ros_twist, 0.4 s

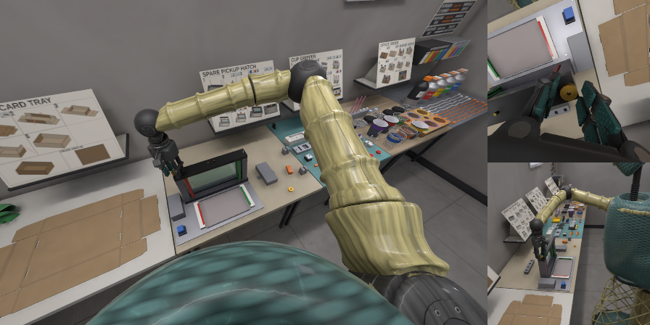R 599 188 237, 0 1 -100, 38 92 1, 39. Base. Head -11 48. Camera 127 -15 761, 65 -13 -75, -19 -98 0

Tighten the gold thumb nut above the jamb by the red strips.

twist: {linear: {x: 0.000, y: -0.001, z: 0.000}, angular: {x: 0.00, y: 0.00, z: 1.90}}
gripper: {position: 0.039}
cmd_vel: {linear: {x: 0.000, y: 0.000}, angular: {z: 0.000}}
head: {pan: 0.00, tilt: 0.00}
